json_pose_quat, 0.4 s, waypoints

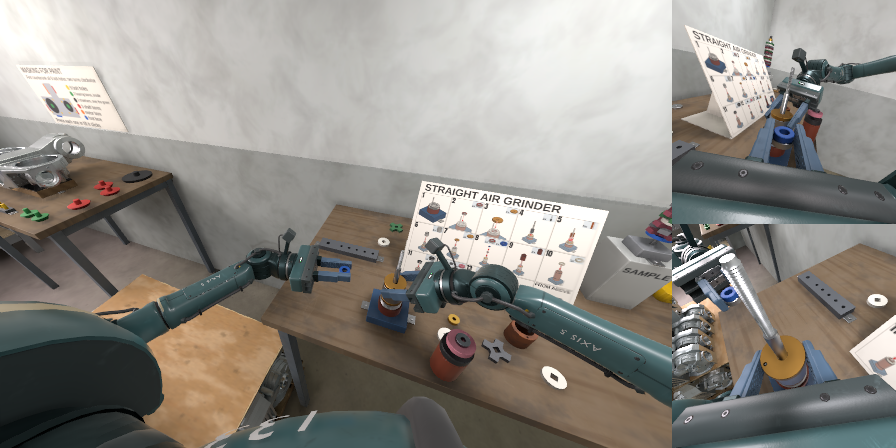R 477 10 116, 26 75 -61, 95 -33 -1, 52. L 452 120 152, 21 -98 0, -98 -21 0, 27. Base. Camera 111 28 559, 75 26 -61, 33 -95 0
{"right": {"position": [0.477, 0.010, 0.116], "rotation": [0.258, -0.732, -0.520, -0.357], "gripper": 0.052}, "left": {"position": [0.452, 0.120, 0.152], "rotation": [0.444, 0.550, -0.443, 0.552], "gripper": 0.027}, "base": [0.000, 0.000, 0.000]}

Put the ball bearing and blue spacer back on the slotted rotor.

{"right": {"position": [0.477, 0.011, 0.115], "rotation": [0.259, -0.734, -0.519, -0.353], "gripper": 0.066}, "left": {"gripper": 0.000}}
